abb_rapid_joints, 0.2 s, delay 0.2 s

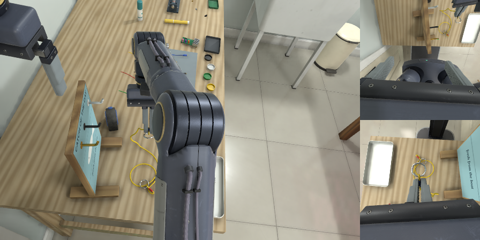R joints -22 61 -7 55 -8 101 10, 494 -58 973, -50 -12 -86, -23 97 0, 4. L joints -44 10 -9 75 -15 106 32, 359 115 1269, 0 0 -100, 0 -100 0, 110. Torso joints 529. Camera 124 -135 1589, 56 -1 -83, 15 -98 11
T_ROB_R: MoveAbsJ [-22.5,61.4,-7.5,55.5,-7.9,100.7,10.2], vmax, fine, tool0;
T_ROB_R: g_MoveTo 4.4;
T_ROB_L: MoveAbsJ [-43.9,10.4,-8.6,75.0,-15.3,106.0,32.4], vmax, fine, tool0;
T_ROB_L: g_MoveTo 110.0;
Set_torso [529.0];

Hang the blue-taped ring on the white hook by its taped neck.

T_ROB_R: MoveAbsJ [-18.4,60.6,-8.5,51.3,9.0,104.5,36.0], vmax, fine, tool0;
T_ROB_R: g_MoveTo 0.2;
